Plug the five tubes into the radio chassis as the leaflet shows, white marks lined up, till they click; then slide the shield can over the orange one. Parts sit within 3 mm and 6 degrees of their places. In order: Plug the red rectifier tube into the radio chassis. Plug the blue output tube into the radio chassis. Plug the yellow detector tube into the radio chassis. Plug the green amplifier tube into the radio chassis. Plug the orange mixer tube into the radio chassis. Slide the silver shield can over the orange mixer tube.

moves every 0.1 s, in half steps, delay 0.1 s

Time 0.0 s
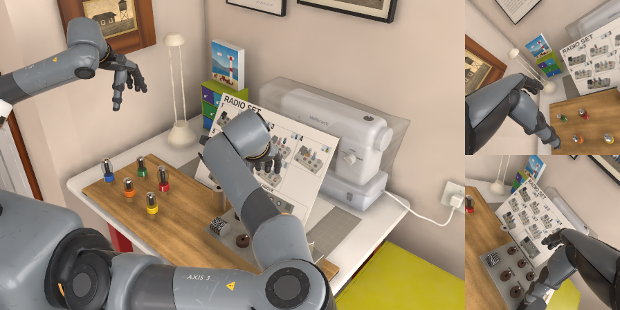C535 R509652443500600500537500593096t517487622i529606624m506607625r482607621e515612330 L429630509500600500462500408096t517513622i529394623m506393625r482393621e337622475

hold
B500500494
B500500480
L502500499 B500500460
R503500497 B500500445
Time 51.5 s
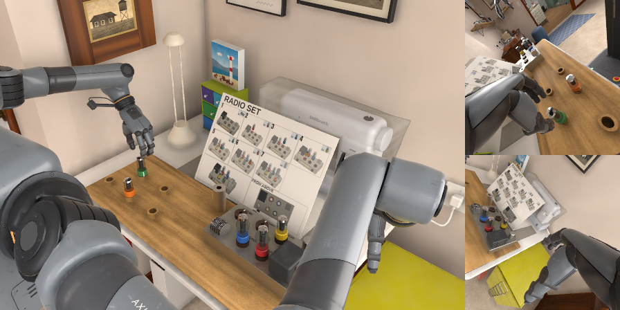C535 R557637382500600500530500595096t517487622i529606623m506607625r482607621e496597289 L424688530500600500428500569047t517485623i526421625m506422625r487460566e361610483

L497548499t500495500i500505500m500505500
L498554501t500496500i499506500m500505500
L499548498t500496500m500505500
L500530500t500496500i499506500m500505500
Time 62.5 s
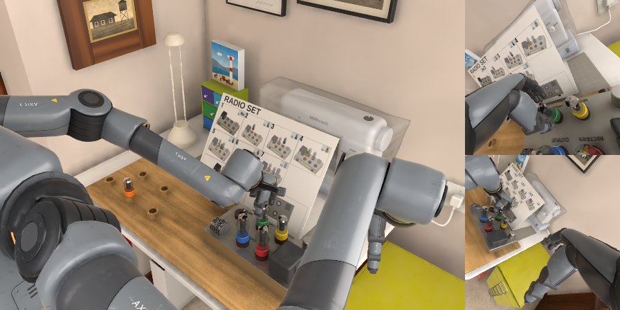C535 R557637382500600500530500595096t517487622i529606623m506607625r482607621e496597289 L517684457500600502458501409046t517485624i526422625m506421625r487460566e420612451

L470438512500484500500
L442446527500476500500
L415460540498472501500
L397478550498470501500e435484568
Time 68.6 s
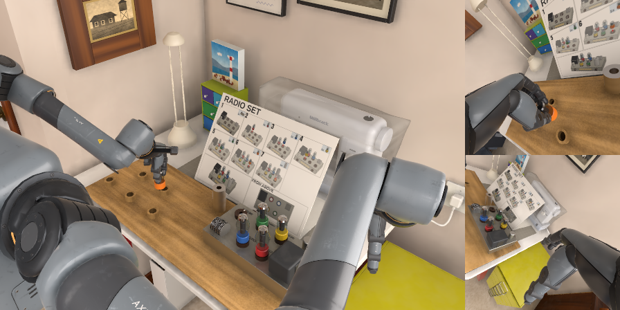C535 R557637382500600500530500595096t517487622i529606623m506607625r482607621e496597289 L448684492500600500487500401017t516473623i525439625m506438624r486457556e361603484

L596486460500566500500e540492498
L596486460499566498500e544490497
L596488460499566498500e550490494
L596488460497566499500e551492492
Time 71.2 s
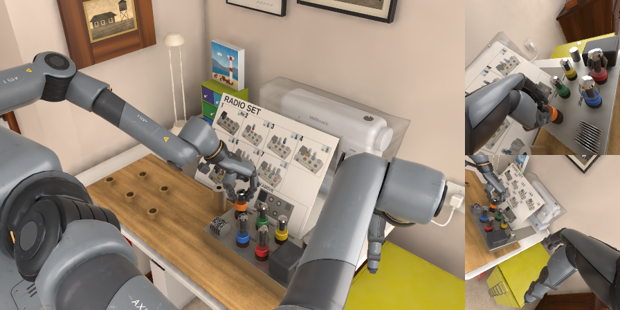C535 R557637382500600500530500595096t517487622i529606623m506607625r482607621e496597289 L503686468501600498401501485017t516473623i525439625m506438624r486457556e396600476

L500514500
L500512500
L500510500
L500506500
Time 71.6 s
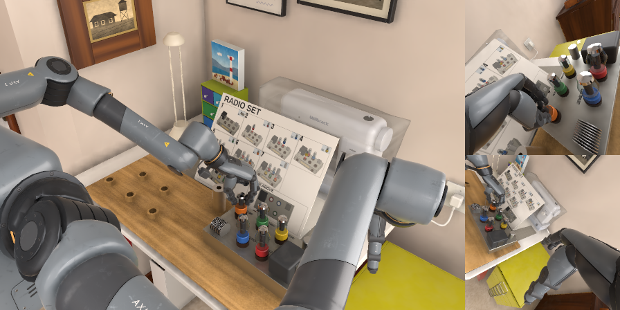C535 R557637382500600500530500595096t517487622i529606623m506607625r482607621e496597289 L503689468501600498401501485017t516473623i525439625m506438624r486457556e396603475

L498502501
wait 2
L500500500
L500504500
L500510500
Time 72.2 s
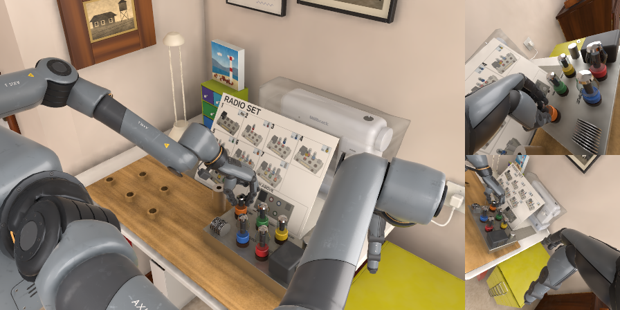C535 R557637382500600500530500595096t517487622i529606623m506607625r482607621e496597289 L503689468501600498401501485017t516473623i525439625m506438624r486457556e396603475

L500512500
L497514499
L498518501
L500524500
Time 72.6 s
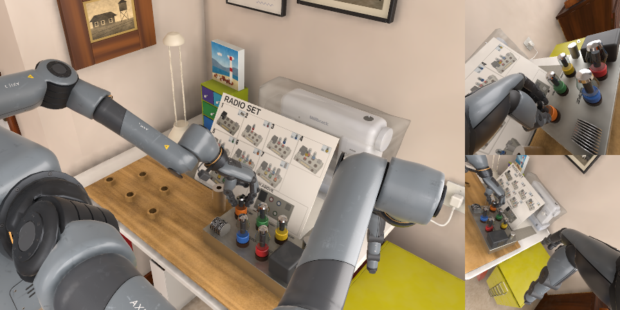C535 R557636381500600500530500595096t517487622i529606623m506607625r482607621e496597289 L503690468502600498401502485017t516473623i525439625m506439624r486457556e396604475

L498528501
L498530501t504467487i499517493
L503504503500500500500
L501502502499500503500
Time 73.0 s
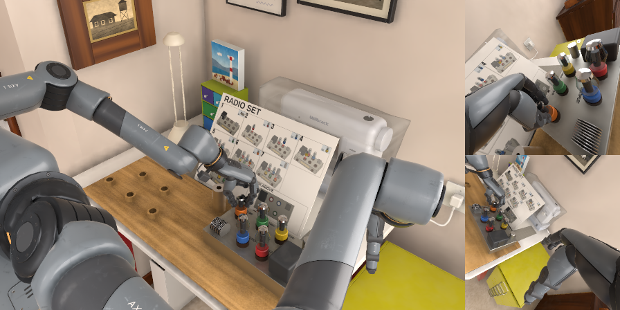C535 R557636381500600500530500595096t517487622i529606623m506607625r482607621e496597289 L503690468502600499401502485017t516473623i525439625m506439624r486457556e397605474

hold
hold
hold
hold
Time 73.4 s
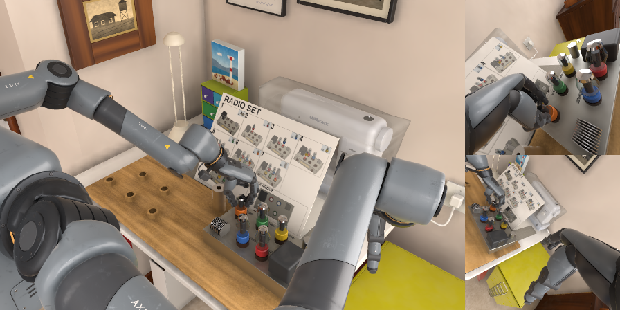C535 R557636382500600500530500595096t517487622i529606623m506607625r482607621e496597289 L503690468501600498401501485017t516473623i525439625m506439624r486457556e396604475

L500500500
L499496498
hold
hold
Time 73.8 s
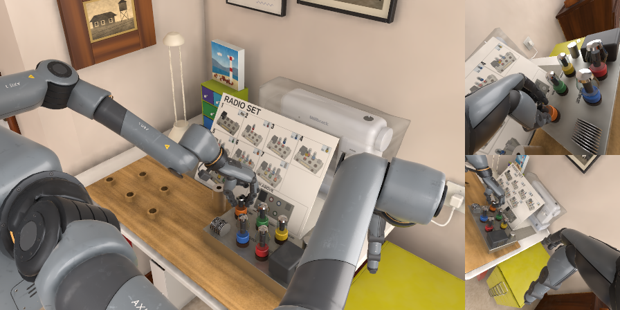C535 R557637382500600500530500595096t517487622i529606623m506607625r482607621e496597289 L503690468501600498401501485017t516473623i525439625m506439624r486457556e396604475

hold
L500496500
Lt503475492i499513495m500511495
Lt501491498i500504499m500504499
Lt500501500i500499500m500499500
Lt500501500i500499500m500499500
Lt500501500i500498500m500498500
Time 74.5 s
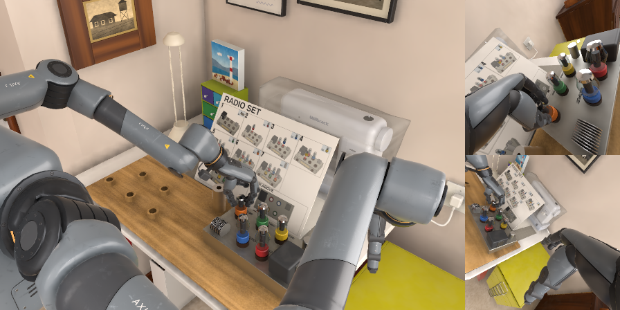C535 R557637382500600500530500595096t517487622i529606623m506607625r482607621e496597289 L503690468501600498401501485021t516475624i525437625m506437625r486457556e396604475

Lt500501500i500498500m500498500
Lt500504500i501493500m500494500r500501502
Lt501510500i501488500m500489500r500501505
Lt501513500i501484500m500485500r500503506
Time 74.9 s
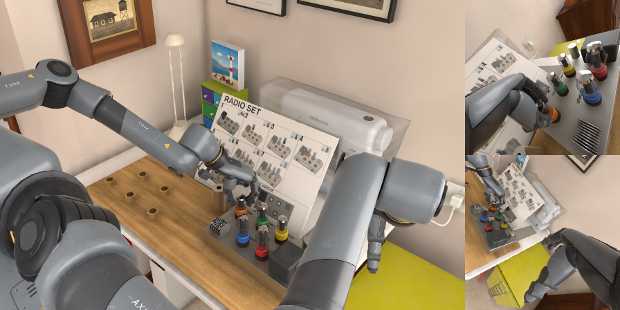C535 R557637382500600500530500595096t517487622i529606623m506607625r482607621e496597289 L503689468501600498401501485029t516478624i525433625m506433625r487458557e396604475

Lt501512500i501486500m500485500r500502506
Lt500506500r500501505
Lr500500504
hold
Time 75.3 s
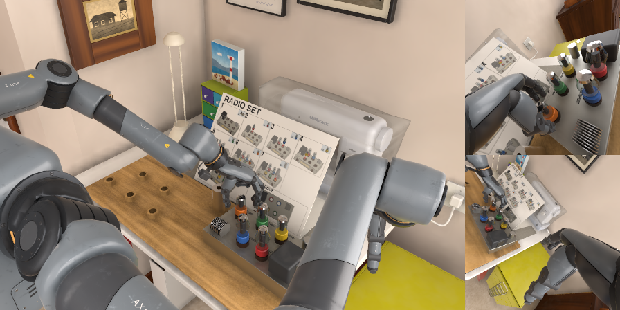C535 R557637382500600500530500595096t517487622i529606623m506607625r482607621e496597289 L503690468501600498401501485057t517491624i527417625m506417625r487460565e396604475

hold
hold
L499492498
L499484498
L498472501500498500500
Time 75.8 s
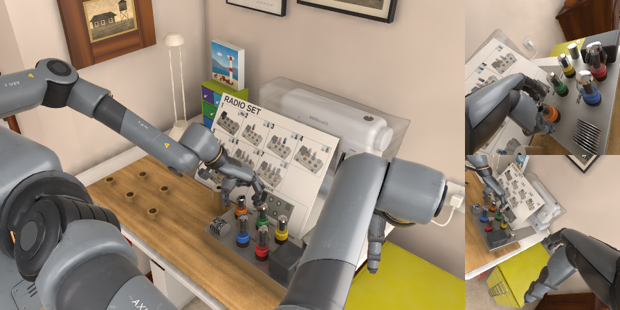C535 R557637382500600500530500595096t517487622i529606623m506607625r482607621e496597289 L503688467501600498401501485058t516491624i527417625m506416625r487460566e396604475

L497462503500496500500
L490456517500490500500
L479456533500484500500
L464464559501476502500e462472518
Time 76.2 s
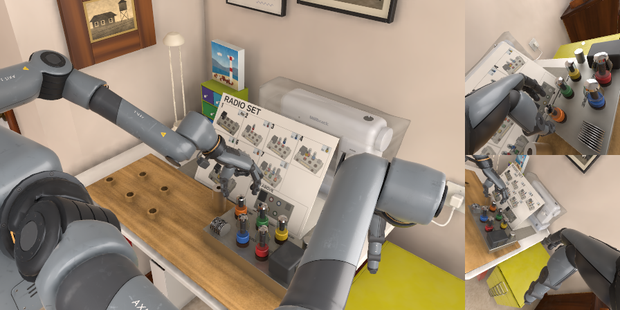C535 R557637382500600500530500595096t517487622i529606623m506607625r482607621e496597289 L501680470502600498402501480058t516491624i527416625m506416625r487460566e394599477

L451478579501472502500e454478519
L449504580501472502500e457500516
L457528568501474502500e472518510
L472542547501478502500e488530503
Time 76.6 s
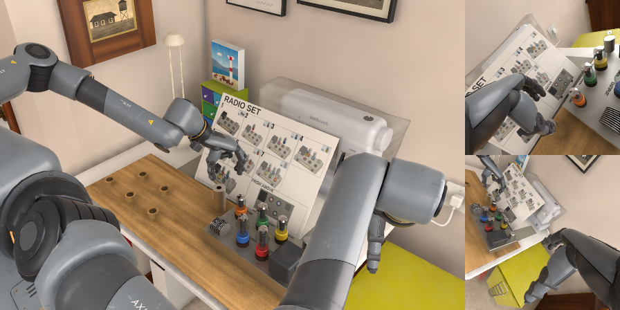C535 R557636382500600500530500595096t517487622i529606623m506607625r482607621e496597289 L492678486501600499408500460058t516491624i527416625m506416625r487460566e385596481

L485550526501482502500e497534497
L496544510501488502500e504530494
L498532501502492499500e507522495
L500518500502496499500e503512497
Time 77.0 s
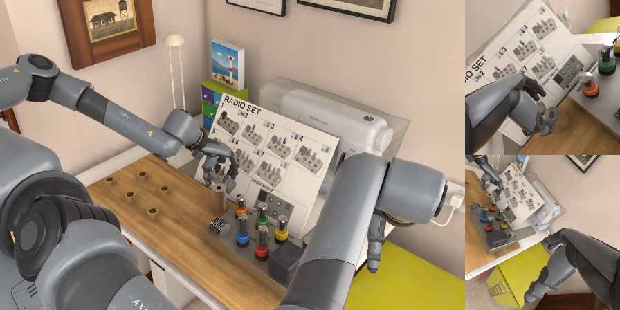C535 R557637382500600500530500595096t517487622i529606623m506607625r482607621e496597289 L489688491500600500414500450058t516491624i527416625m506416625r487460566e383603481

hold
L500502500
hold
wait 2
L496512500t500495500i500504500m500505500
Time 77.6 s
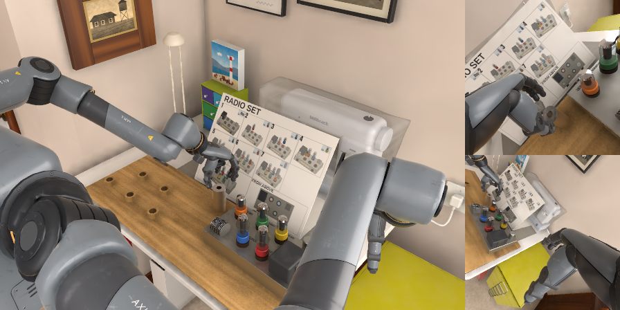C535 R557637382500600500530500595096t517487622i529606623m506607625r482607621e496597289 L489689491500600500414500449058t516491624i527416625m506416625r487460566e384604480

L493524499
L493536499t500495500i500504500m500505500
L497540499500498500500t500496500i500505500m500505500
L498534501t500496500i500505500m500505500
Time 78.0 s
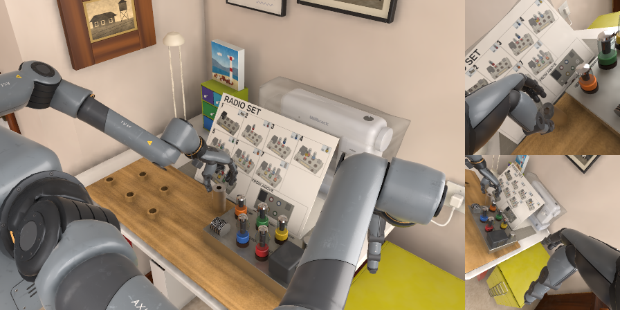C535 R557637382500600500530500595096t517487622i529606623m506607625r482607621e496597289 L488694491500600500414500449049t516486624i527420625m506421625r487460566e384608480

L500520500t500496500i499506500m500505500
L500508500t500496500i499506500m500505500
L499502498t500496500i499506500m500505500
Lt500495500i499507500m500505500
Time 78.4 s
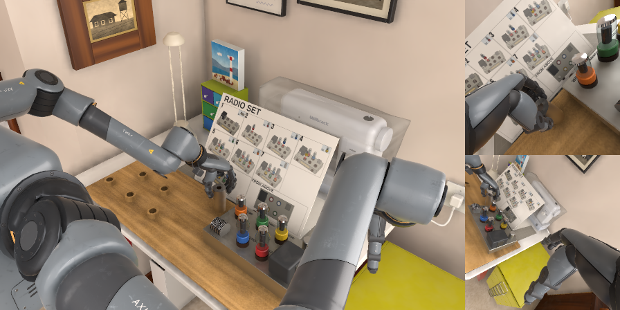C535 R557637382500600500530500595096t517487622i529606623m506607625r482607621e496597289 L488699491500600500414500448038t517482624i526427625m506427625r487460566e385611479

Lt500499500i499507500m500505500
Lt500498499i500503499m500501499
Lt501486497i499507498m500505498r500500499
Lt503472493i499511496m500509496r500500497
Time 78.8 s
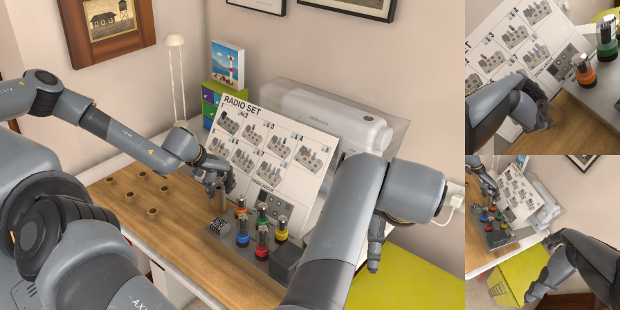C535 R557637382500600500530500595096t517487622i529606623m506607625r482607621e496597289 L488699491500600500414500448034t516482624i525432625m506431625r487460566e384611479

Lt504465489i499516495m500514495
L500500500t504467490i499517495r500500497
Lt504468489i498518494m500515494r500500497
Lr500500497
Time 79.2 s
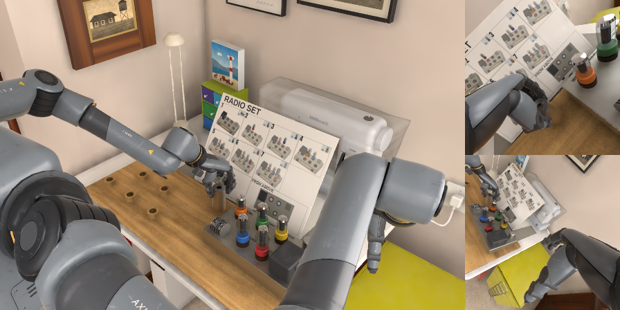C535 R557637382500600500530500595096t517487622i529606623m506607625r482607621e496597289 L488699491500600500414500448030t516478623i525431625m506431624r487460563e384611479

Lr500500497
hold
Lt505468489r500499497
hold
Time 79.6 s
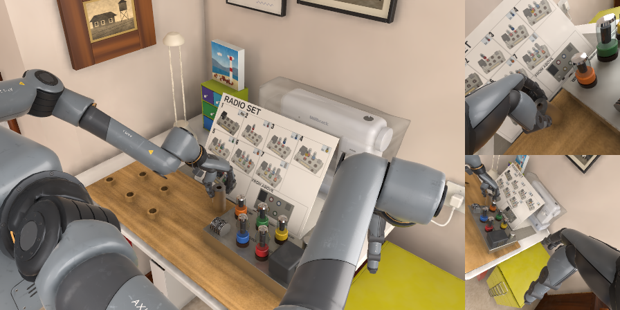C535 R557637382500600500530500595096t517487622i529606623m506607625r482607621e496597289 L488699491500600500414500448030t516478623i525431625m506431624r487460559e384611479

L500494500
L500486500r500499499
L500474500500502500500
L500462500500506500500
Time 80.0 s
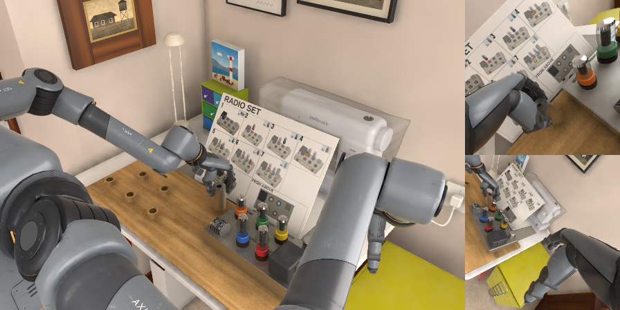C535 R557637382500600500530500595096t517487622i529606623m506607625r482607621e496597289 L488697490500600500414500448030t516478623i525431625m506431624r487459557e384611479

L501444497500512500500e494452511
L502426495500518500500e490438513
L508408488500522500500e491428510
L514398477498524501500e498420505
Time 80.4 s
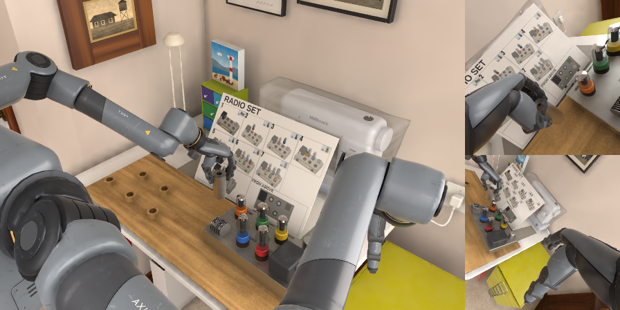C535 R557637382500600500530500595096t517487622i529606623m506607625r482607621e496597289 L488684490500600500409500458030t516478623i525431625m506431624r487458557e382601481

L526400459498526501500e512426497
Re500500500 L536412441500528500500e522440491
L547438426500528500500e537462485
L552464417498526501500e546482481
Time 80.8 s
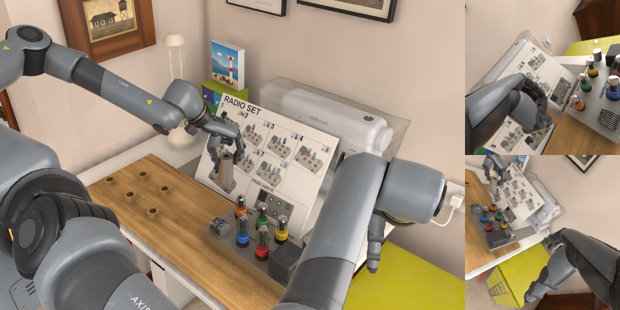C535 R557637382500600500530500595096t517487622i529606623m506607625r482607621e496596289 L494664480501600500403501476030t516478623i525431625m506431624r487458557e384586481

L544486434500520500500e542492482
L524504459500512500500
L510510483
L502512495500502500500
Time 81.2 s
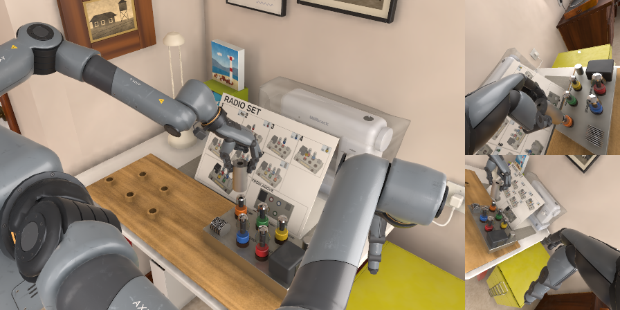C535 R558637382500600500530500595096t517487622i529606623m506607625r482607621e496597289 L502662468500600500401500489030t516478623i525431625m506431624r487458557e392584477

L500512500
L500510500
Lt506468489r500499499
L500502500
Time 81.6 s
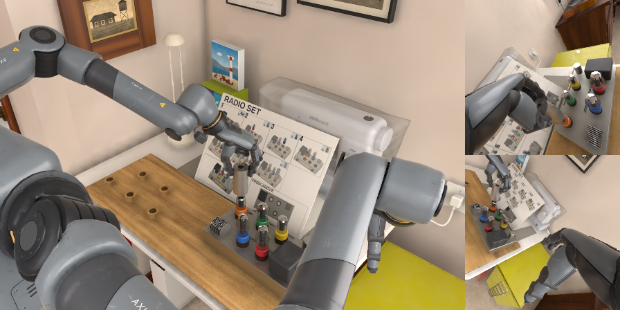C535 R557637382500600500530500595096t517487622i529606623m506607625r482607621e496597289 L502664467500600500401500490030t516478623i525431625m506431624r487458557e393586477

hold
hold
hold
L500506504497500499500
L500514506
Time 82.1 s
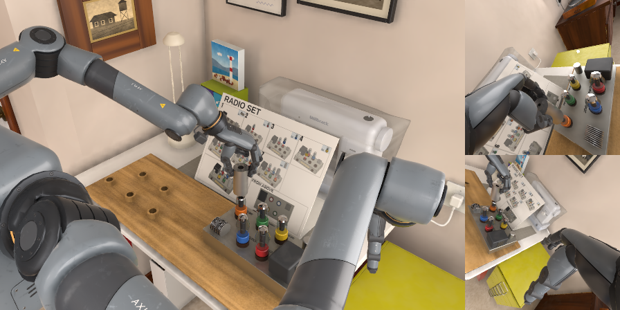C535 R557637382500600500530500595096t517487622i529606623m506607625r482607621e496597289 L502664468500600500401500490030t517478623i526431625m506431624r486457556e393586477

L500520506497500499500
L501522502
L500526500
L499534498
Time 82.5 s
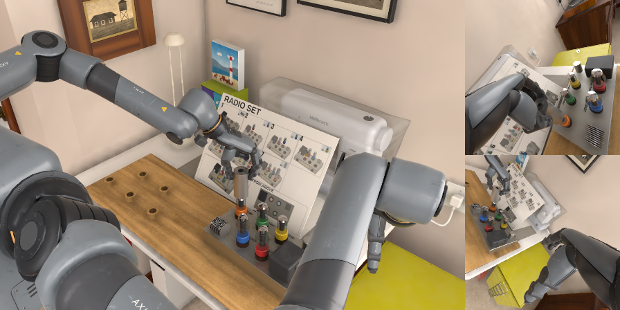C535 R557637382500600500530500595096t517487622i529606623m506607625r482607621e496597289 L503668469501600498401500490030t517478623i526431625m506431624r486457556e393589477

L500542500
L501546502
L500546500e507526495
L498540501e505522496
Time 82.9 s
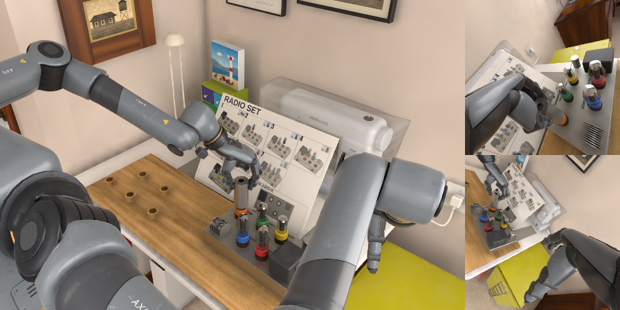C535 R557637382500600500530500595096t517487622i529606623m506607625r482607621e496597289 L503677468500600498401500490030t517478623i526431625m506431624r486457556e395595477

L498534501e505520496
L500526500
L500520500
L497522499
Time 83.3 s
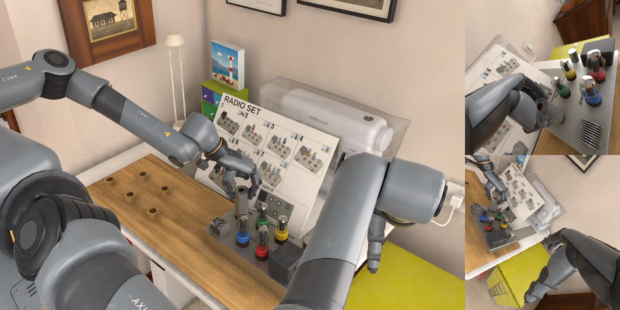C535 R557637382500600500530500595096t517487622i529606623m506607625r482607621e496597289 L503684468501600498401501490030t517478623i525431625m506431624r486457556e396599476

L497526497
L498528496t503469490i498519495m500515495
L503514501
hold
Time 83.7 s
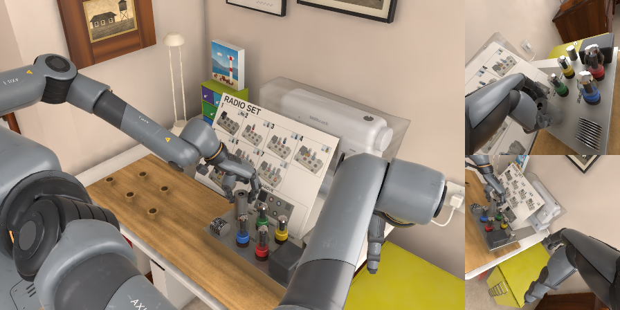C535 R557637382500600500530500595096t517487622i529606623m506607625r482607621e496597289 L503687468501600498401501490030t517478623i525432625m506432624r486457556e396601475

hold
hold
hold
L501502502500500500500
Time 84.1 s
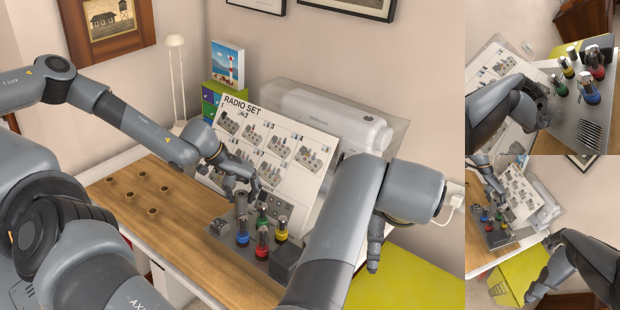C535 R557636381500600500530500595096t517487622i529606623m506607625r482607621e496597289 L503687468501600498401501490030t517479623i525432625m506432624r486457556e396601475

hold
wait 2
Lt502479495i499511497m500509497
L499506503t500496500i500502500m500502500
L497508503t500501500i500499500m500499500
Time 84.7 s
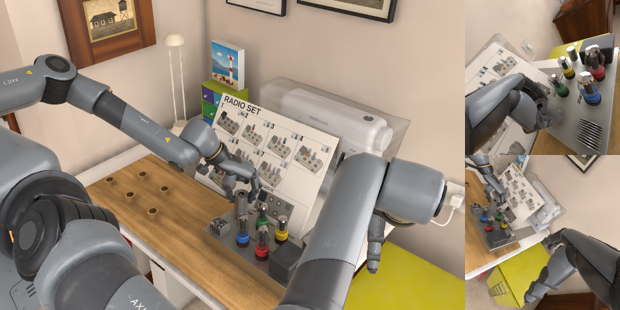C535 R557636382500600500530500595096t517487622i529606623m506607625r482607621e496597289 L503687468501600498401501490030t516479623i525432625m506432624r486457556e396601475

L497508503501498502500t500501500i500498500m500498500
Lt500501500i500498500m500498500
L501500502500500500500t500502500i500498500m500498500
Lt500505499i501492499m500493500r500501503
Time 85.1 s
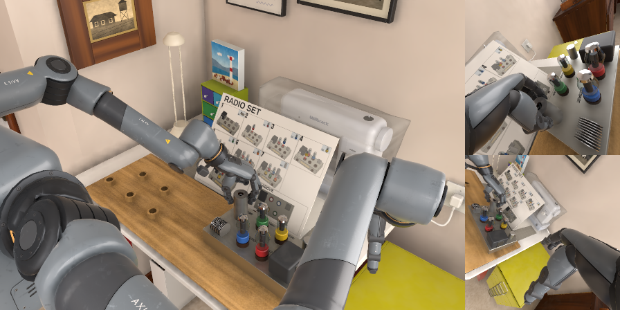C535 R557637382500600500530500595096t517487622i529606623m506607625r482607621e496597289 L503688468501600498401500489035t516482624i526430625m506430624r486457556e396602475

Lt501509499i501488499m500487500r500501505
Lt501509500i501488500m500487500r500501505
Lm500492500r500501505
Lr500501505
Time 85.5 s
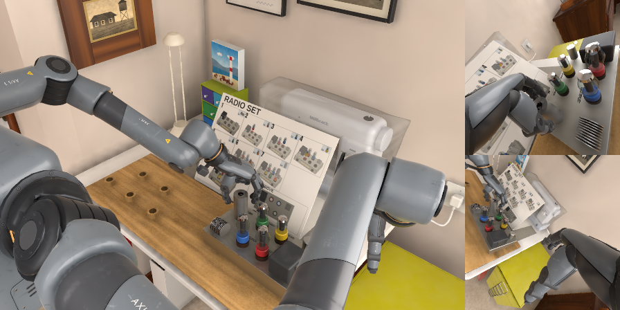C535 R557636382500600500530500595096t517487622i529606623m506607625r482607621e496597289 L503688468501600498401501489054t517489623i527418625m506418624r487458560e396602475

Lr500501505
hold
Lt500499500
L500494500
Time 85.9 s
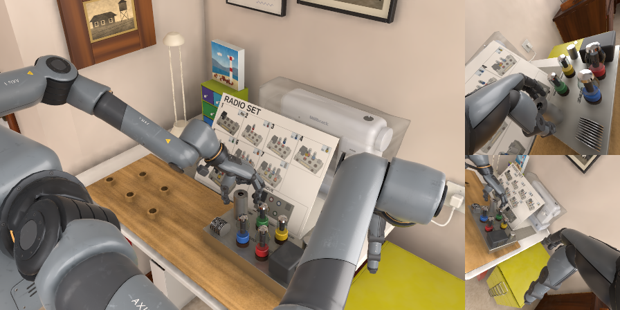C535 R557637382500600500530500595096t517487622i529606623m506607625r482607621e496597289 L503688468501600498401501489060t517492624i527415625m506415624r487460566e396602475

L500486500
L499476498
L499460498
L492444497
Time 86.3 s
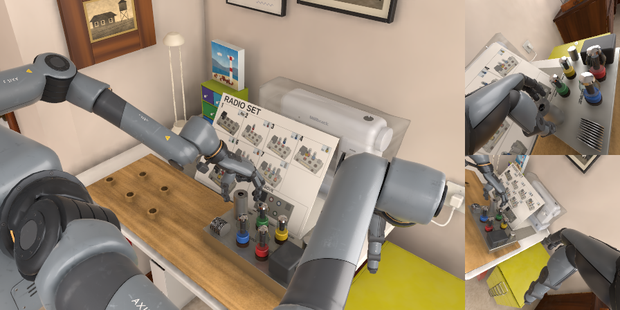C535 R557637382500600500530500595096t517487622i529606623m506607625r482607621e496597289 L503685468501600498401501489059t517492624i527415625m506415624r487460567e396600476

L478428494e473446518
L456424488
L429424480
L415430477
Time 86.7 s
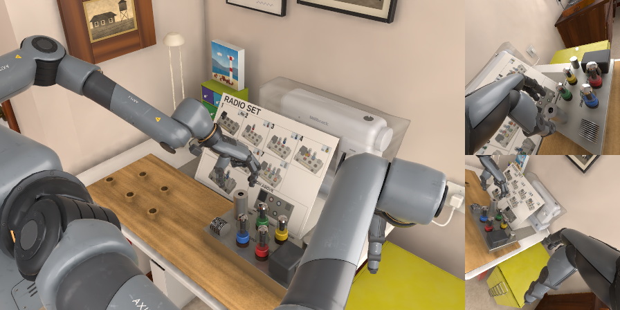C535 R557637382500600500530500595096t517487622i529606623m506607625r482607621e496597289 L498671467501600499401501489059t517492624i527415625m506415624r487460567e389590479

L424444480
L448462485
L475478491
L492488497
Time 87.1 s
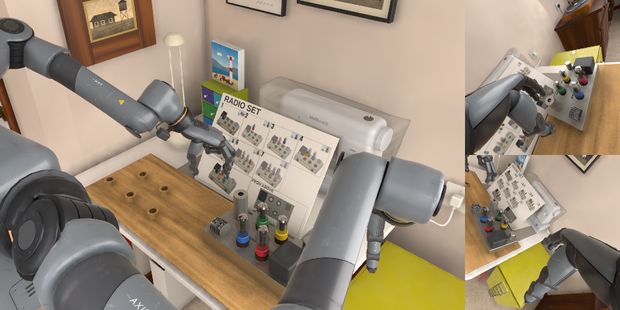C535 R557636382500600500530500595096t517487622i529606623m506607625r482607621e496597289 L483658463502600499401502489059t517492624i527415625m506415624r487460567e374582483

hold
hold
hold
hold
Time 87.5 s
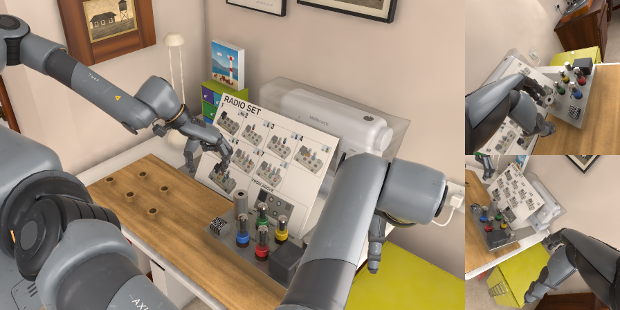C535 R557637382500600500530500595096t517487622i529606623m506607625r482607621e496597289 L482657463501600498401501489059t517492624i527415625m506415624r487460567e373581483

hold
hold
hold
hold
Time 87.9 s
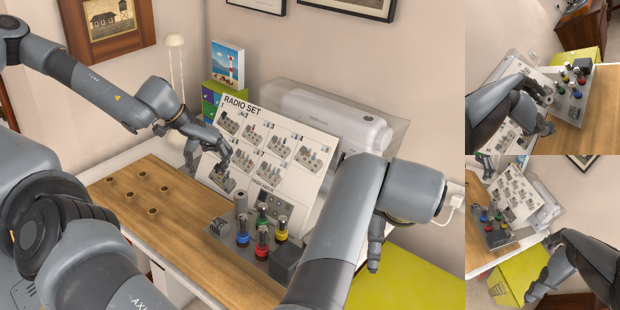C535 R557637382500600500530500595096t517487622i529606623m506607625r482607621e496597289 L482657463501600498401501489059t517492624i527415625m506415624r487460567e373581483

hold
hold
hold
hold
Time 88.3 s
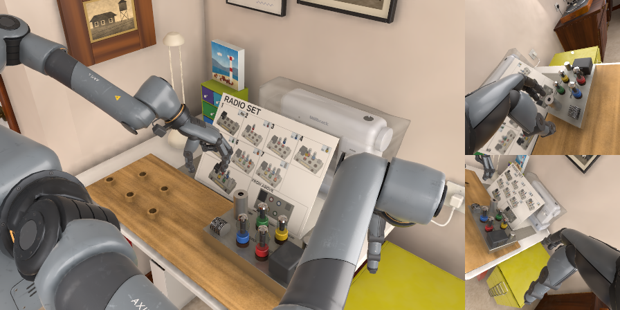C535 R557637382500600500530500595096t517487622i529606623m506607625r482607621e496597289 L482657463501600498401501489059t517492624i527415625m506415624r487460567e373581483

done
